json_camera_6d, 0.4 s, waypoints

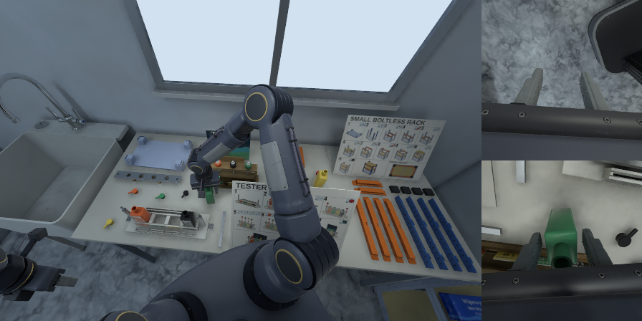R -139 137 805, 0 61 79, -99 12 -9, 54. L -501 337 517, 0 61 79, 100 7 -6, 50. Base. Head -25 52. Camera 799, 0 -61 -79
{"right": {"position": [-0.139, 0.137, 0.805], "rotation": [0.150, 0.782, -0.605, -0.989, 0.119, -0.091], "gripper": 0.054}, "left": {"position": [-0.501, 0.337, 0.517], "rotation": [0.092, -0.787, 0.610, 0.996, 0.072, -0.057], "gripper": 0.050}, "base": [0.000, 0.000, 0.000], "head": [-0.435, 0.909]}

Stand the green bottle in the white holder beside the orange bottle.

{"right": {"position": [-0.140, 0.137, 0.805], "rotation": [0.150, 0.782, -0.605, -0.989, 0.119, -0.091], "gripper": 0.028}, "left": {"position": [-0.501, 0.337, 0.517], "rotation": [0.092, -0.787, 0.611, 0.996, 0.073, -0.056], "gripper": 0.050}, "base": [0.000, 0.000, 0.000], "head": [-0.433, 0.909]}
